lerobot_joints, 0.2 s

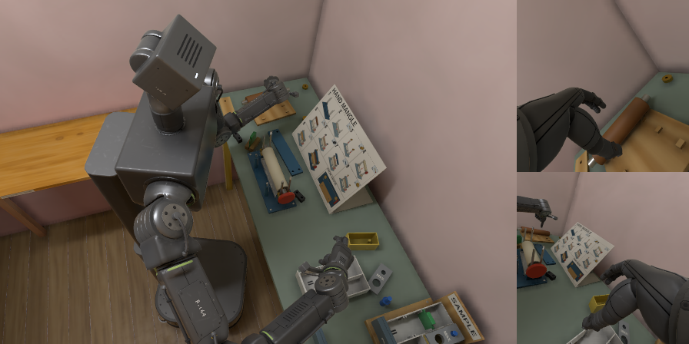R joints 52 56 -71 102 111 -36 -33, 483 -119 1094, -10 42 -90, 56 77 30, 67, tips 13 0 105, 20 79 106, 5 79 106, -8 34 55, -18 33 50. L joints -3 12 42 96 -38 -75 65, 281 636 990, -6 33 -94, 21 -92 -33, 63, tips 12 -1 104, 20 -77 106, 5 -78 105, -8 -33 55, -18 -33 50. Torso joints 927. Base. Camera 273 -497 2050, -2 55 -83, 100 8 3
{"right_j1.pos": 52.2, "right_j2.pos": 56.4, "right_j3.pos": -70.9, "right_j4.pos": 101.5, "right_j5.pos": 111.2, "right_j6.pos": -35.9, "right_j7.pos": -32.7, "right_grip.pos": 83, "right_thumb_x.pos": 13.0, "right_thumb_y.pos": -0.3, "right_thumb_z.pos": 104.9, "right_index_x.pos": 19.8, "right_index_y.pos": 78.9, "right_index_z.pos": 105.7, "right_middle_x.pos": 5.4, "right_middle_y.pos": 79.0, "right_middle_z.pos": 105.6, "right_ring_x.pos": -8.0, "right_ring_y.pos": 34.0, "right_ring_z.pos": 55.1, "right_little_x.pos": -18.1, "right_little_y.pos": 33.1, "right_little_z.pos": 49.7, "left_j1.pos": -2.5, "left_j2.pos": 12.4, "left_j3.pos": 42.1, "left_j4.pos": 95.9, "left_j5.pos": -38.4, "left_j6.pos": -74.7, "left_j7.pos": 64.7, "left_grip.pos": 79, "left_thumb_x.pos": 12.3, "left_thumb_y.pos": -1.5, "left_thumb_z.pos": 104.4, "left_index_x.pos": 20.5, "left_index_y.pos": -77.2, "left_index_z.pos": 105.5, "left_middle_x.pos": 5.0, "left_middle_y.pos": -77.5, "left_middle_z.pos": 105.3, "left_ring_x.pos": -8.0, "left_ring_y.pos": -33.5, "left_ring_z.pos": 55.0, "left_little_x.pos": -18.3, "left_little_y.pos": -33.0, "left_little_z.pos": 49.8, "t1.pos": 927.4, "forward.pos": 0.0, "left.pos": 0.0, "turn_left.pos": 0.0}

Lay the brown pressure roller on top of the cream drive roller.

{"right_j1.pos": 52.2, "right_j2.pos": 56.5, "right_j3.pos": -70.9, "right_j4.pos": 101.6, "right_j5.pos": 111.2, "right_j6.pos": -35.9, "right_j7.pos": -32.6, "right_grip.pos": 83, "right_thumb_x.pos": 13.0, "right_thumb_y.pos": -0.3, "right_thumb_z.pos": 104.9, "right_index_x.pos": 19.8, "right_index_y.pos": 79.1, "right_index_z.pos": 105.7, "right_middle_x.pos": 5.4, "right_middle_y.pos": 79.1, "right_middle_z.pos": 105.6, "right_ring_x.pos": -8.0, "right_ring_y.pos": 34.0, "right_ring_z.pos": 55.0, "right_little_x.pos": -17.9, "right_little_y.pos": 33.2, "right_little_z.pos": 49.5, "left_j1.pos": 6.5, "left_j2.pos": 14.1, "left_j3.pos": 49.0, "left_j4.pos": 82.0, "left_j5.pos": -45.9, "left_j6.pos": -73.1, "left_j7.pos": 68.8, "left_grip.pos": 78, "left_thumb_x.pos": 12.4, "left_thumb_y.pos": -0.9, "left_thumb_z.pos": 104.6, "left_index_x.pos": 20.4, "left_index_y.pos": -78.0, "left_index_z.pos": 105.4, "left_middle_x.pos": 5.0, "left_middle_y.pos": -77.7, "left_middle_z.pos": 105.4, "left_ring_x.pos": -8.1, "left_ring_y.pos": -34.2, "left_ring_z.pos": 54.3, "left_little_x.pos": -18.0, "left_little_y.pos": -32.9, "left_little_z.pos": 49.2, "t1.pos": 927.0, "forward.pos": 0.0, "left.pos": 0.0, "turn_left.pos": 0.0}
